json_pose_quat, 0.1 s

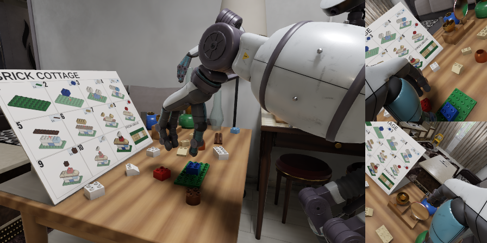R 683 -116 998, 0 0 -100, 100 0 0, 119, tips 21 -14 152, 30 130 154, 6 130 155. L 714 289 846, 2 -1 -100, -83 56 -2, 47, tips 22 -24 153, 33 -92 155, 9 -92 155. Camera 673 792 1024, 8 -97 -23, -100 -8 1
{"right": {"position": [0.683, -0.116, 0.998], "rotation": [0.000, 0.707, 0.707, 0.000], "gripper": 0.119, "thumb": [0.021, -0.014, 0.152], "index": [0.030, 0.130, 0.154], "middle": [0.006, 0.130, 0.155]}, "left": {"position": [0.714, 0.289, 0.846], "rotation": [0.009, -0.468, 0.884, -0.009], "gripper": 0.047, "thumb": [0.022, -0.024, 0.153], "index": [0.033, -0.092, 0.155], "middle": [0.009, -0.092, 0.155]}}

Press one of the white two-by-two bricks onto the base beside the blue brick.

{"right": {"position": [0.684, -0.116, 0.998], "rotation": [-0.001, 0.707, 0.707, 0.000]}, "left": {"position": [0.746, 0.304, 0.861], "rotation": [0.007, -0.336, 0.942, -0.010], "middle": [0.009, -0.092, 0.154]}}
